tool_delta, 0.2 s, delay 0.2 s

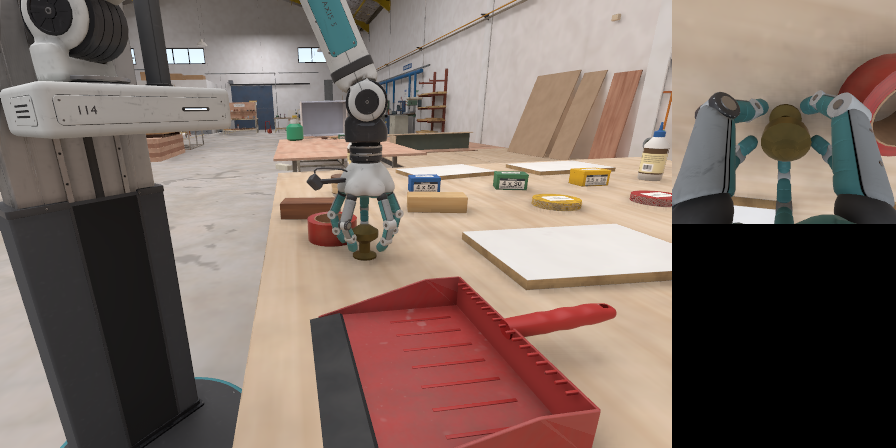R 53 236 662, 0 100 0, 61 0 79, 70, tips 0 -43 147, 42 -14 146, 26 35 147, -25 35 146, -42 -13 146. Camera 275, -1 30 95, 100 2 0

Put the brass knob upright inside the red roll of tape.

R503500481500500500486t500508500i494502500m495494500r504495500l506501500
